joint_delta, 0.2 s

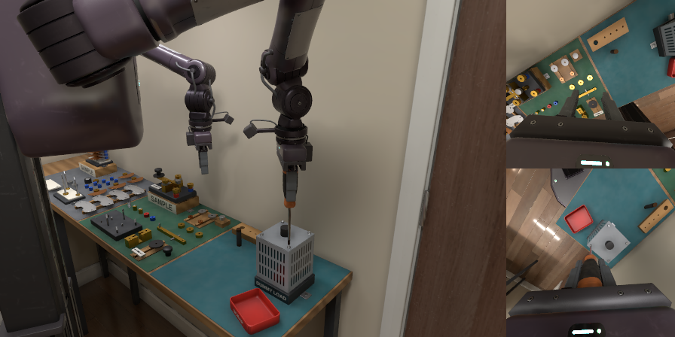R joints 111 11 -127 103 -54 14 15, 437 -32 301, 0 0 -100, 27 96 0, 29. L joints 94 84 -119 125 -68 -15 -57, 316 342 247, 0 0 -100, -9 -100 0, 44. Torso joints 943. Base. Camera 116 -721 647, 30 88 -36, 94 -33 -1

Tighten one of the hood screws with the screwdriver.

R519486473502531515248471 L498498499498503499500500 T501 B500500500
